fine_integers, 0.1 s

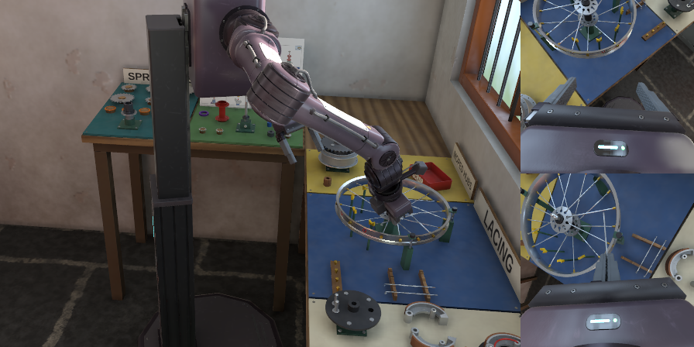R 408 -397 167, 40 29 -87, 26 -95 -20, 1. L 283 -49 176, 34 -56 -76, -86 -52 0, 110. Base. Camera -196 -1453 952, 21 84 -50, 98 -22 4
40830,-39684,16739,-27927,-3053,-6535,126,28303,-4888,17600,23192,-13109,8657,11000,0,0,0

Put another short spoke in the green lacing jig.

40439,-36944,17345,-26846,-6759,-5595,26,28320,-4902,17592,23184,-13104,8659,11000,12,1,1
